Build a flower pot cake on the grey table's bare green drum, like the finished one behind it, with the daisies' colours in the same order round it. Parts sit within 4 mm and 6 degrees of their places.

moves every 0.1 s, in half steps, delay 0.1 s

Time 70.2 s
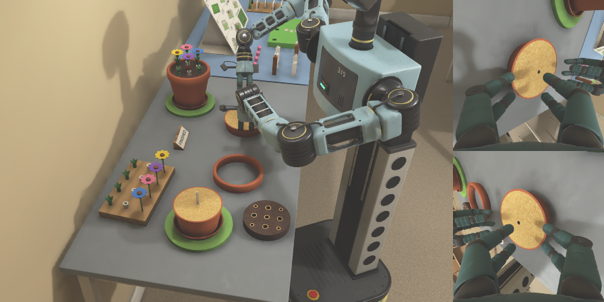C538 R518735629500579438500562579044t518470631i519530631m481531631r481470631e585658677 L518735594500579561500439579043t519530631i519470631m481470631r481530631e546683489

hold
R503520501 L503518501
R503540501 L504538503
R504554498 L504554505
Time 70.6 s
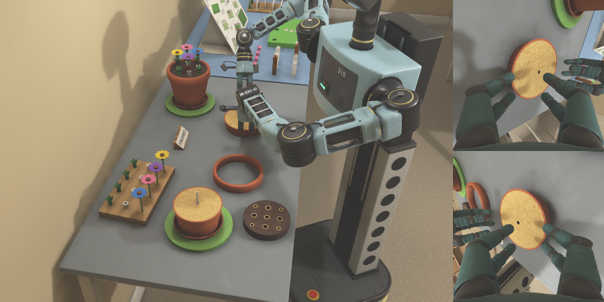C538 R518736629500579439500561579044t518470631i519530631m481531631r481470631e585658677 L518736594500579561500439579043t519530631i519470631m481470631r481530631e546683489

R502554495 L503556505502502499500
R503546492 L503548505
R502536490 L503536507
R504522489 L503522510
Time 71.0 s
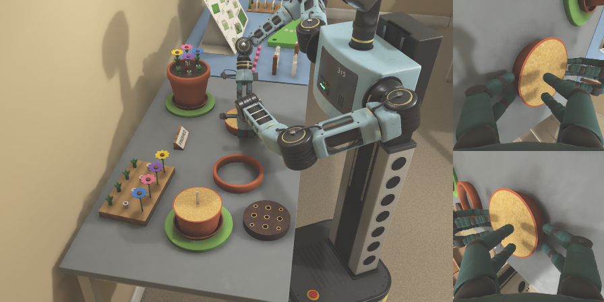C538 R518744629500579438500562579044t518470631i519530631m481531631r481470631e580659678 L518744595501579562500438579043t519530631i519470631m481470631r481530631e548688491

R503510488 L501510511
R502502486 L502502513
R503498483 L502498514
R502490486 L503490510
